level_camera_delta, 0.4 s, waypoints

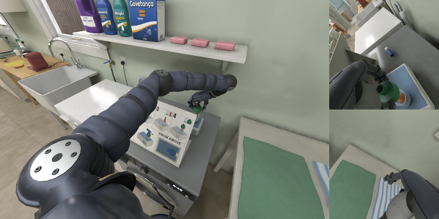R 508 261 93, 0 100 0, 66 0 75, 96, tips 15 -12 123, 24 105 124, 6 106 125, -10 40 66, -21 39 60. L 191 457 527, 0 100 0, 90 0 -44, 41, tips 15 -15 124, 24 -72 125, 7 -72 125, -10 -42 56, -22 -42 51. Base. Head 42 42. Camera 646, 0 67 74, 100 0 0

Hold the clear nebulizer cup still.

R501499496500500500500t500500500i499500500m500500500r499500500l501499500 L503500499500501500485t501486498i499506499m500507498r500500500l501501501 B500500500
